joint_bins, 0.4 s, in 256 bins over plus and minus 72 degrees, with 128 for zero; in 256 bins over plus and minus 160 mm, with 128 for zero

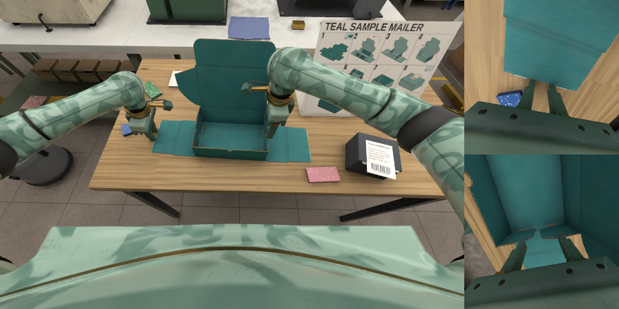R joints 67 29 -71 98 104 -117 14, 464 -118 936, 2 2 -100, 100 -1 2, 63. L joints 60 45 -71 90 95 -103 -15, 482 287 863, 0 7 -100, -100 0 0, 26. Torso joints 371. Base. Head 0 62. Camera 116 1 1388, 47 0 -88, 0 -100 0

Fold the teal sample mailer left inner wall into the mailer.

128 128 128 128 128 128 128 148 131 124 127 121 137 121 128 60 128 128 128 128 128 128
